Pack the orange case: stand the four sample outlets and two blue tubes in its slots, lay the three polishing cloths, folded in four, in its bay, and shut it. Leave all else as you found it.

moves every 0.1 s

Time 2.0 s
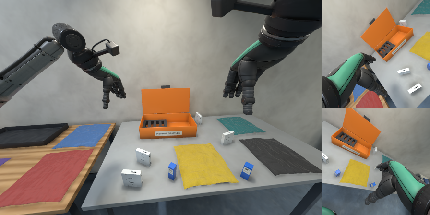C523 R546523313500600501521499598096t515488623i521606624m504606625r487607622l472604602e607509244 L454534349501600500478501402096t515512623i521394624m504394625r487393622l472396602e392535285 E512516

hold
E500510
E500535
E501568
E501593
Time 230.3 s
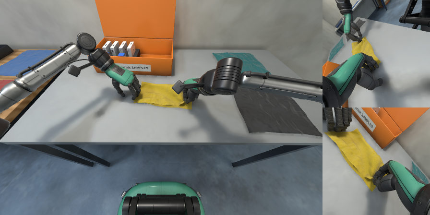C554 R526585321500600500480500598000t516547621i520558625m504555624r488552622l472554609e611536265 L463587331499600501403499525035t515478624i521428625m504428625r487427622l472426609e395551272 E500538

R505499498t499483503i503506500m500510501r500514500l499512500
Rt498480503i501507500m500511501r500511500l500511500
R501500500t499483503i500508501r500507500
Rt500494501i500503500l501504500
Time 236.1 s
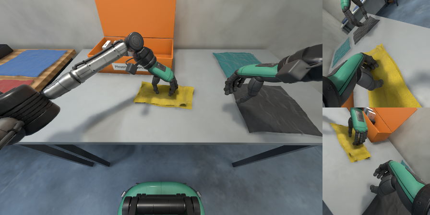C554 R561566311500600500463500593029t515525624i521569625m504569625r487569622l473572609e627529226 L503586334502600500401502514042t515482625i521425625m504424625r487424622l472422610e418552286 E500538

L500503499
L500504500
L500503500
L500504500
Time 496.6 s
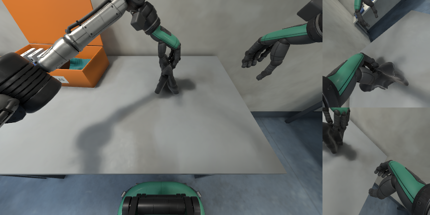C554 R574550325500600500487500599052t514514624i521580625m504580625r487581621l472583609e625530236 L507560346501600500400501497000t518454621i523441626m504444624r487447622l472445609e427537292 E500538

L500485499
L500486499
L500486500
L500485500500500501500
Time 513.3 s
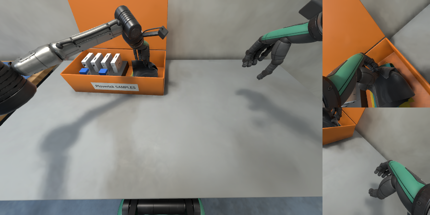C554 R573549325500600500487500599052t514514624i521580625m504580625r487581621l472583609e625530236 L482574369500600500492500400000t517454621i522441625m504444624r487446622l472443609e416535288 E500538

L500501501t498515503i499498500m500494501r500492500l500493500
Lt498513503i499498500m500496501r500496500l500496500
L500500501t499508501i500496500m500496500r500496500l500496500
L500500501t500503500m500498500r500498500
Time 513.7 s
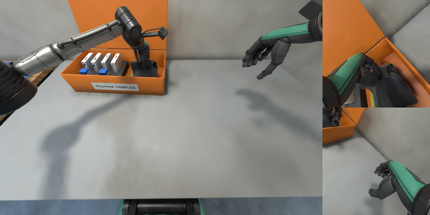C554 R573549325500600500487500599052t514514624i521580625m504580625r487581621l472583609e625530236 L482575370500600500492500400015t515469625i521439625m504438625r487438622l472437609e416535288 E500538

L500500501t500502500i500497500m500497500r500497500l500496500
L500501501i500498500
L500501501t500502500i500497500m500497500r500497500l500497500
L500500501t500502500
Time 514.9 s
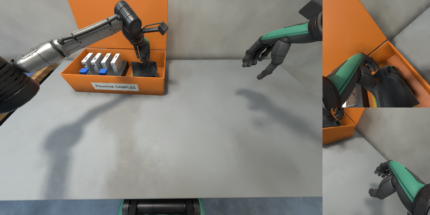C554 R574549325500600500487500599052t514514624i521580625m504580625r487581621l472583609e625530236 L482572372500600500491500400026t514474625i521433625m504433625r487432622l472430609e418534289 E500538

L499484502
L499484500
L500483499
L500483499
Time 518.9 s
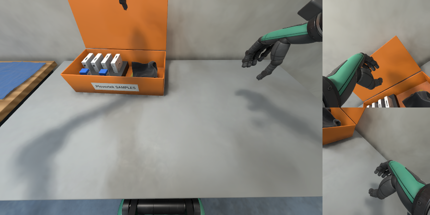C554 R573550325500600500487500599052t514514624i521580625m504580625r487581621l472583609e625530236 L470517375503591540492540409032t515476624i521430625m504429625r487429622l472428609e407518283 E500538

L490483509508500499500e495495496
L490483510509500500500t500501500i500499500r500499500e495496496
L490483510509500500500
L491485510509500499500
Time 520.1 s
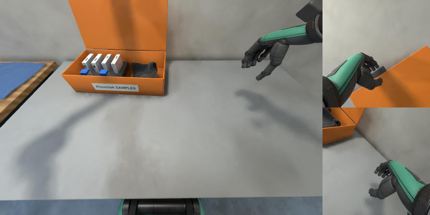C554 R574550325500600500487500599052t514514624i521580625m504580625r487581621l472583609e625530236 L460503394505577564493564423033t515477624i521429625m504429625r487428622l472427609e408519284 E500538

L496498511
L498498507502500500500
L499499503
L500499501501500500500
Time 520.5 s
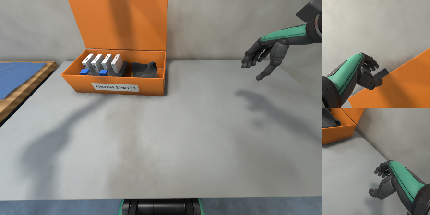C554 R574550325500600500487500599052t514514624i521580625m504580625r487581621l472583609e625530236 L459503398505575566494566425033t515477624i521429625m504429625r487428622l472427609e409519285 E500538

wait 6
L500500499
hold
hold
hold
L503500500r500501500
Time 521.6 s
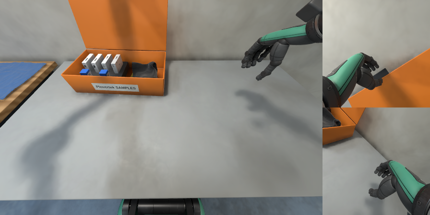C554 R574550325500600500487500599052t514514624i521580625m504580625r487581621l472583609e625530236 L459503398505574567494567426033t515477624i521429625m504429625r487428622l472427609e409519285 E500538

L505501500r501500500
L509502499
L513503499t500501500m500499500r500499500l500499500
L517504499e507497504
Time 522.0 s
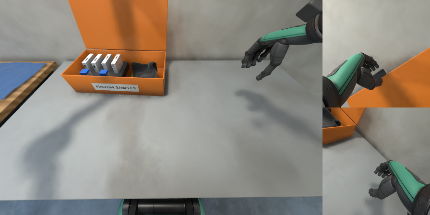C554 R574550325500600500487500599052t514514624i521580625m504580625r487581621l472583609e625530236 L462504397505574567494567426034t515478624i521429625m504429625r488428622l472427609e411520285 E500538

L519504499499500500500i500499500m500499500l500499500
L519504499m500499500r500499500l500499500
L520503499t500501500i500498500m500499500l500499500
L519505499i500499500r500499500l500499500
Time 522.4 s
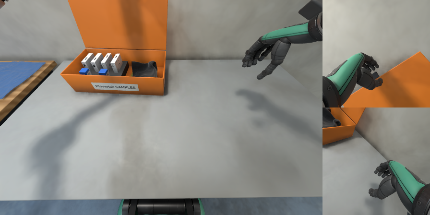C554 R573550325500600500487500599052t514514624i521580625m504580625r487581621l472583609e625530236 L470505397505575566494566425036t515478624i521428625m504428626r488427622l472425609e414518287 E500538

L519505500t500501500i500499500m500499500r500499500l500499500
L518506502
L518506504
L515507507
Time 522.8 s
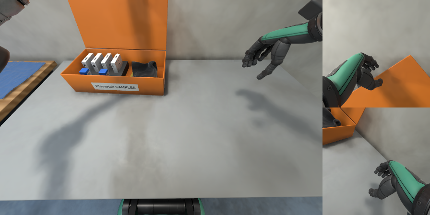C554 R573550325500600500487500599052t514514624i521580625m504580625r487581621l472583609e625530236 L477508398505575566494566425037t514479624i521427625m504427626r488426622l472425609e419519289 E500538

L513508509
L508508510
L505507510
L503505508
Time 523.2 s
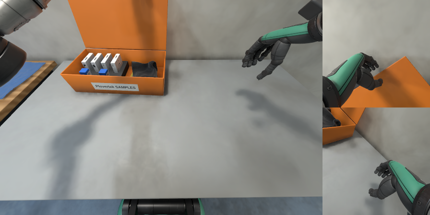C554 R573550325500600500487500599052t514514624i521580625m504580625r487581621l472583609e625530236 L481511402506575566494566425037t514479624i521427625m504427626r488426622l472425609e425520291 E500538

L501503506
hold
hold
L500499500
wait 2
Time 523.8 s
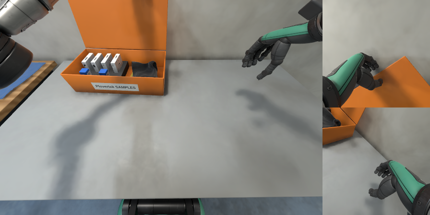C554 R573550325500600500487500599052t514514624i521580625m504580625r487581621l472583609e625530236 L482512403506575566494566425037t514479624i521427625m504427626r488426622l472425609e426520291 E500538

L500501499
L499502499
L499504499
L500505500
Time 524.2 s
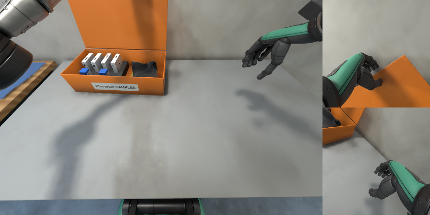C554 R574550325500600500487500599052t514514624i521580625m504580625r487581621l472583609e625530236 L482513403506575566494566425037t514479624i521427625m504427626r488426622l472425609e426521291 E500538

L500505499
L500505499e497499499
L500505499
L500504499
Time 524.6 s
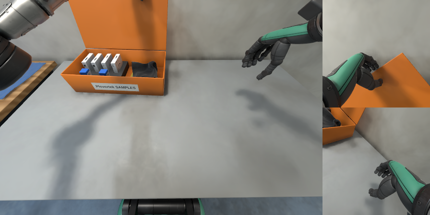C554 R574550325500600500487500599052t514514624i521580625m504580625r487581621l472583609e625530236 L482515403506575566494566425037t514479624i521427625m504427626r488426622l472425609e425521291 E500538

L500505499
L499505499
L499505499
L499505499
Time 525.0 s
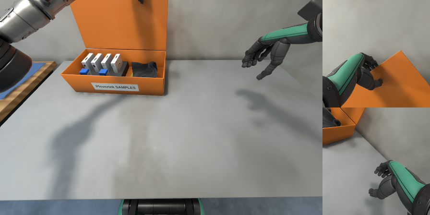C554 R574550325500600500487500599052t514514624i521580625m504580625r487581621l472583609e625530236 L482517403506575566494566425037t515479624i521427625m504427626r488426622l472425609e424522291 E500538

L500505498t501501500
L500505498
L500505498
L500504498
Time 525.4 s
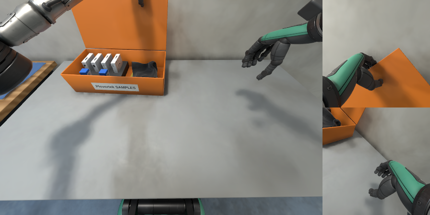C554 R574550325500600500487500599052t514514624i521580625m504580625r487581621l472583609e625530236 L481519402505575566494566425038t515480624i521427625m504427626r488426622l472424609e423524291 E500538

L500503498
L500502499499500500500
hold
Ll501502500
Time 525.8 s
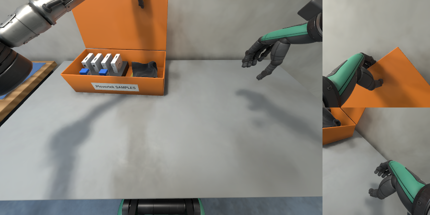C554 R574550325500600500487500599052t514514624i521580625m504580625r487581621l472583609e625530236 L482520402505576565494565425038t515480624i521427625m504427626r488426622l472423609e423524291 E500538

hold
Lt500499500i500501500r500501500l501503500
L500499498l501504500
L500499497m500501500l500501500
L500498495t500493499i500504499m500503499r500501500
L500498494501500500500t501485497i500507499m500505499r500502500l500501500
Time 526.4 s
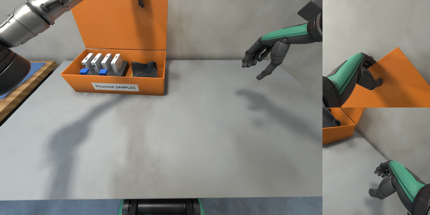C554 R574550325500600500487500599052t514514624i521580625m504580625r487581621l472583609e625530236 L481520400505576565494565425032t515476624i521429625m504429625r488428622l472423609e422524290 E500538

L500497492t502476493i499512497m500507498r500506500
L499497490t502477492i499513497m501506498l500503500
L499497490t501482495i499513497m501505499r500505500
L499497491t501488497m500503500r500504500l501504500
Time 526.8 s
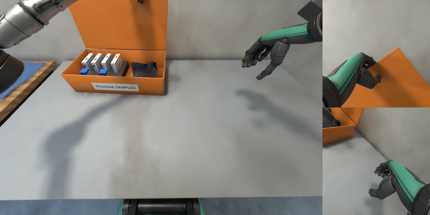C554 R573550325500600500487500599052t514514624i521580625m504580625r487581621l472583609e625530236 L481518397505576565494565425017t516467622i520433624m505436623r488434622l472424609e419524290 E500538

L499497491t501492499i500508499m500501501l501504500
L499497491t500496499i500504499m500499500r500501500l501502500
L499498491t500499499i501500500m500499500r500499500l500499500
L499498490t500499499i500499500m500501499r500499500
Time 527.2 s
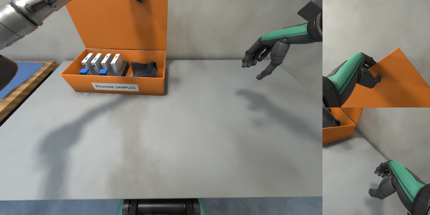C554 R573550325500600500487500599052t514514624i521580625m504580625r487581621l472583609e625530236 L481517393505575565494566425016t516466622i521434624m504436624r488435622l472425609e416524288 E500538

L499498490
L498497490t500505502i500497501m500497502l500503500
L498498490t500498500i500501500m500498501r500502500l500509500e492497496
L499498489t501491498i500505499m500501500l500509500
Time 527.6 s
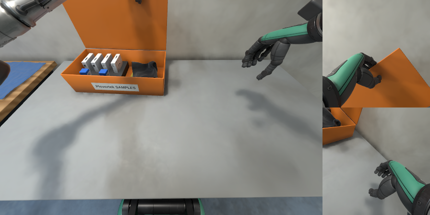C554 R574550325500600500487500599052t514514624i521580625m504580625r487581621l472583609e625530236 L480517389505575566494566425018t516467623i521433625m504435624r488436622l472430609e414524287 E500538

L498498489t501486496i500508498m500504499r500498500l500501500
L498499490r500501500l501502500
L497499491t500493498i500503500r500503500
L496499491t500498499i500501500r500503500l500501500
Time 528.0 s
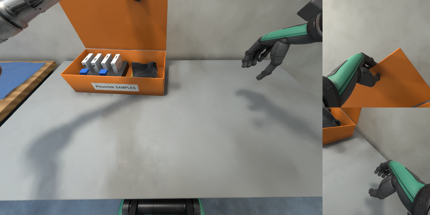C554 R573550325500600500487500599052t514514624i521580625m504580625r487581621l472583609e625530236 L479517385505575566493566425007t516461621i521438624m504438624r488438622l473430609e411524286 E500538

L495500490501499500500t500499500r500499500
L494500490t499500500l499499500
L494500492r500498500
L496500493
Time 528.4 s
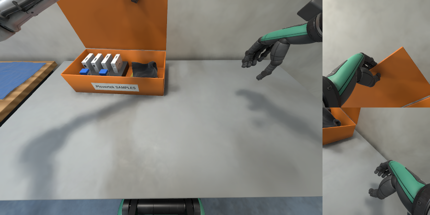C554 R574550325500600500487500599052t514514624i521580625m504580625r487581621l472583609e625530236 L477517382505574567494567426008t516461621i521438624m504438624r488436622l472429609e408525284 E500538

L498500495
L498500496501500500500t501500500l500501500
Ll500502500
hold
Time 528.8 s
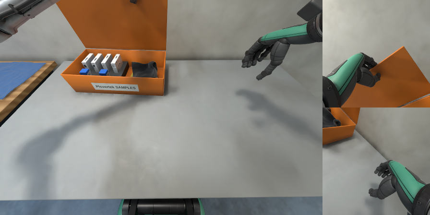C554 R574550325500600500487500599052t514514624i521580625m504580625r487581621l472583609e625530236 L477517380505574567494567426008t517461621i521438624m504438624r488436622l472431609e406526283 E500538

hold
L500500499t499502500i500498500m500497500r500497500l500498500
L498500498499500499500t499504500i500497500m500496500r500496500l500497500
L496501496499501499500i500497500r500497500l500497500
L494501494t500502500
L491501494
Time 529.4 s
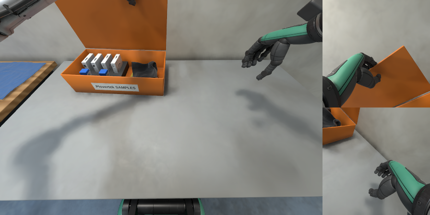C554 R573550325500600500487500599052t514514624i521580625m504580625r487581621l472583609e625530236 L476517379506574567493567426015t516465621i521435624m504434624r488432622l474428609e404526282 E500538

L488501494
L485501494l497500500
L483501494501499499500i500501500
L481502495m500501500l494500500
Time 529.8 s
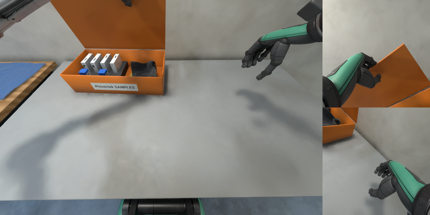C554 R573550325500600500487500599052t514514624i521580625m504580625r487581621l472583609e625530236 L473517376505574567492568427016t516465621i521434624m504434624r488432622l477427609e400527280 E500538

L481503496i500502499
L480505497i500503499l493501500
L479506498i500504499l492501500e486501489
L478507498i499505499m500503499e487499489
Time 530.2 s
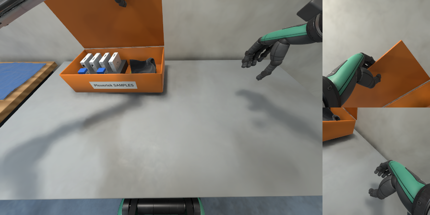C554 R573550325500600500487500599052t514514624i521580625m504580625r487581621l472583609e624530236 L468516374504572569491569428017t516465621i521432624m504433624r488431622l476427608e396527278 E500538

L478507498i499506499l491502501
L478509499
L478511499i500507499m500504499
L477512500i500508498l492502501
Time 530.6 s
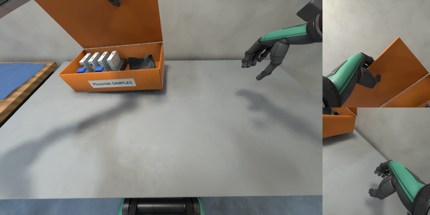C553 R573550325499600500487499599052t514514624i521580625m504580625r487581621l472583609e624530237 L464515371503571570491570429018t516465621i521432624m504433624r488432622l475427609e392527275 E500538

L477513500
L486502495t500502500i500499500m500499500r500498500l500501500
L493498489500501498500t500502501m500497501l503500500
L496499487501501499500t499504501i500496502m500497501r500499500l504500499
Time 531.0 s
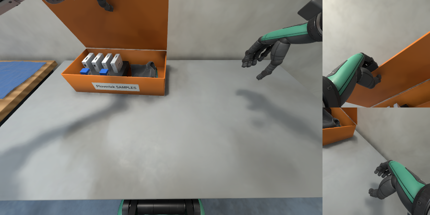C554 R574550325500600500487500599052t514514624i521580625m504580625r487581621l472583609e626530236 L458518369505573568494568427016t516467622i520437623m504435624r488430622l470428610e389528269 E500538

L495500489t499505502i500496502m500497501
L494501490t499506502i500496502l502500500
L494501489501500499500m500498501l501500500
L496501488t500503500i500498500
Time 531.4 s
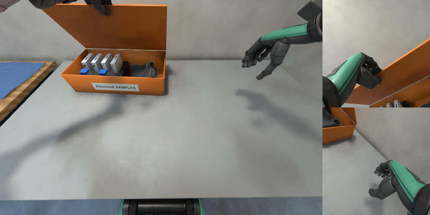C554 R574550325500600500487500599052t514514624i521580625m504580625r487581621l472583609e625530236 L456519364506572569494569428026t515473624i521433625m504432625r488430622l473428609e385529265 E500538

L498501487501500500500t500502500
L499502487
L499503488
L499503488501500500500
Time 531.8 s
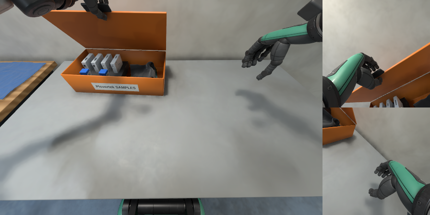C554 R574550325500600500487500599052t514514624i521580625m504580625r487581621l472583609e625530236 L455520359506572570494570429029t515475624i521432625m504432625r488430622l473429609e383529262 E500538

L499503488
L499504488t500499500
L499505488
L500506488501500500500
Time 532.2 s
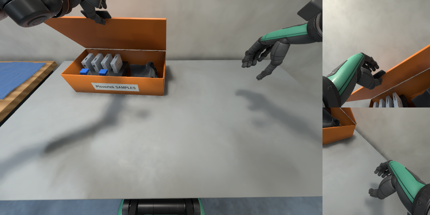C554 R574550325500600500487500599052t514514624i521580625m504580625r487581621l472583609e625530236 L455521355506571570494571430029t515475624i521432625m504432625r488430622l473429609e381530259 E500538

L499506489
L499506489
L499506490t501499500
L499508490501500500500
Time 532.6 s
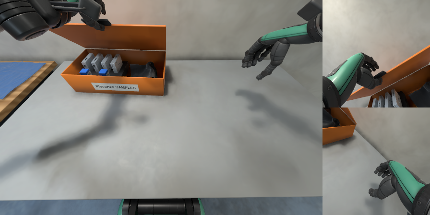C554 R574550325500600500487500599052t514514624i521580625m504580625r487581621l472583609e625530236 L454524350506570571494572430029t515475624i521432625m504432625r488430622l473429609e379531256 E500538

L500509491
L500510491501500500500t500498500
L500509492501500500500
L500510492502500500500
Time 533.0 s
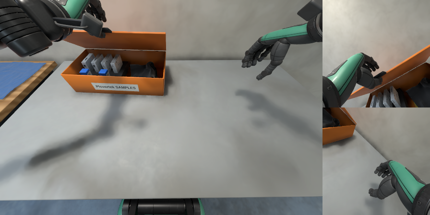C554 R574550325500600500487500599052t514514624i521580625m504580625r487581621l472583609e625530236 L454528347506569573494573432028t515475625i521432625m504432625r488430622l473429609e377532253 E500538

L499510492
L499510492
L499510492501500499500
L500511492
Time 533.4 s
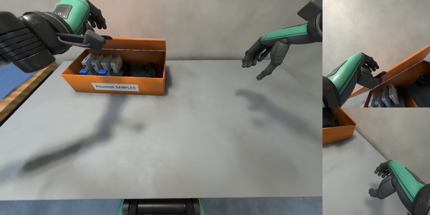C554 R574550325500600500487500599052t514514624i521580625m504580625r487581621l472583609e625530236 L454531344506567574494574433028t515474625i521432625m504432625r488430622l473429609e376533249 E500538

L500511493502500500500
L500510494t500500499
L500511494501500500500
L500509494501500500500
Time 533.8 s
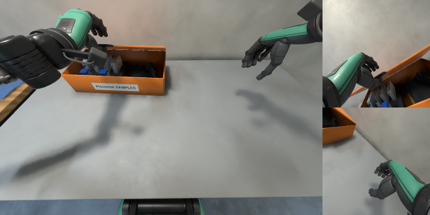C554 R574550325500600500487500599052t514514624i521580625m504580625r487581621l472583609e625530236 L454536341506566575495576435028t515475624i521432625m504432625r488430622l473429609e375534247 E500538

L499508495
L499505496501500500500
L500504497
L500502498t500498500
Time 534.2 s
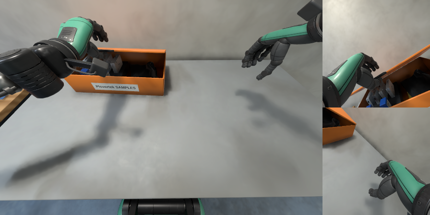C554 R574550325500600500487500599052t514514624i521580625m504580625r487581621l472583609e625530236 L454539340506565576495576436029t515475624i521432625m504432625r488430622l473429609e374535245 E500538

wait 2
Lt500498500
hold
L500500500
L500502499
L500504498
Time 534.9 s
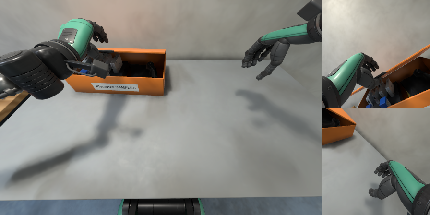C554 R574550325500600500487500599052t514514624i521580625m504580625r487581621l472583609e625530236 L453539339506565576495576436028t515475624i521432625m504432625r488430622l473429609e374535245 E500538

L500507497
L499509497
L499511496
L499512495
